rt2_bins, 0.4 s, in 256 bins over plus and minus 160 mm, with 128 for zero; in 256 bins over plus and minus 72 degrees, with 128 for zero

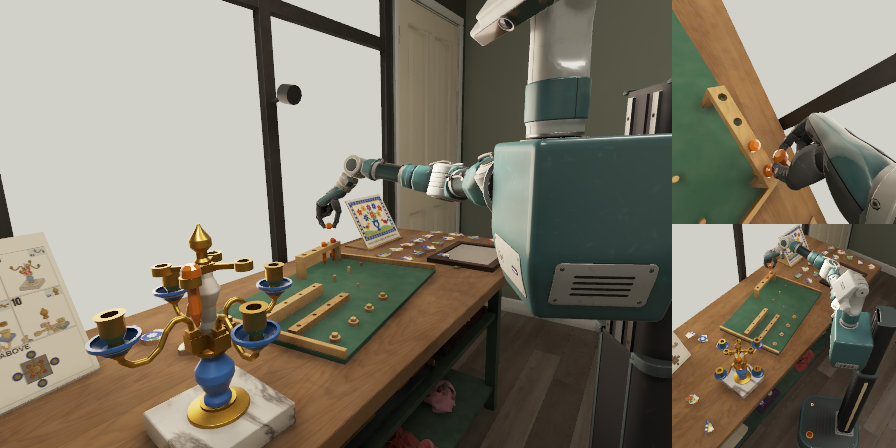R 514 -674 155, 1 -13 -99, 100 5 1, 10, tips 15 29 124, 16 63 125, 7 45 62, -10 42 56, -22 42 51. Base. Camera 248 553 399, 19 -96 -19, -98 -18 -4

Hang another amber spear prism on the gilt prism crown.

0 150 196 156 145 130 141 255 128 128 128 128 128 128 128 128 128 128 128 128 128 128 128 128 128 128
